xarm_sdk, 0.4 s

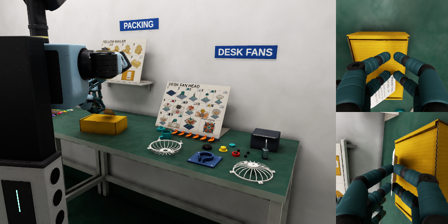R 463 -44 149, 78 -45 -44, -47 6 -88, 0, tips 19 -4 130, 19 8 130, -19 5 131, -19 -7 131. L 553 31 148, 0 0 -100, 99 -14 0, 4, tips 18 10 131, 19 -10 131, -19 -10 131, -19 10 131. Base. Camera -813 -585 455, 96 12 -24, 13 -99 0
right.set_servo_cartesian([463.0, -44.1, 149.4, -116.6, -9.4, -115.5])
right.set_gripper_position(0)
right.move_thumb(18.5, -3.8, 130.2)
right.move_index(18.6, 8.1, 130.5)
right.move_middle(-18.6, 5.0, 130.6)
right.move_ring(-18.6, -6.9, 130.6)
left.set_servo_cartesian([553.2, 31.3, 148.0, -179.9, 0.2, 81.9])
left.set_gripper_position(28)
left.move_thumb(18.5, 9.8, 131.3)
left.move_index(18.6, -10.0, 131.3)
left.move_middle(-18.6, -9.8, 131.4)
left.move_ring(-18.6, 9.9, 130.9)
base.move(0.0, 0.0, 0.0)

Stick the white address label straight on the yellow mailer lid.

right.set_servo_cartesian([468.1, -37.4, 106.0, -118.8, -9.3, -114.6])
right.move_thumb(18.5, 3.4, 126.9)
right.move_index(18.6, -2.6, 126.2)
right.move_middle(-18.6, -7.4, 124.5)
right.move_ring(-18.6, 4.2, 125.6)
left.set_servo_cartesian([553.6, 30.7, 148.4, -179.9, 0.1, 81.9])
left.set_gripper_position(27)
left.move_thumb(18.5, 9.7, 131.3)
left.move_index(18.6, -9.9, 131.4)
left.move_middle(-18.6, -9.7, 131.4)
left.move_ring(-18.6, 9.8, 131.0)
base.move(0.1, 0.0, 0.0)
